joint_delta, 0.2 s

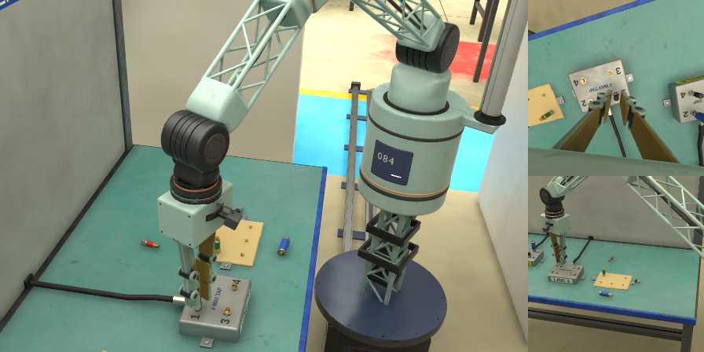R joints 0 56 71 0 53 -95, 996 -3 964, 0 0 -100, 100 8 0, 22. Torso joints 197. Base. Camera 1625 582 1771, -69 -49 -53, -60 80 5

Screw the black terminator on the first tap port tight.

R500500500500500540478 B500500500
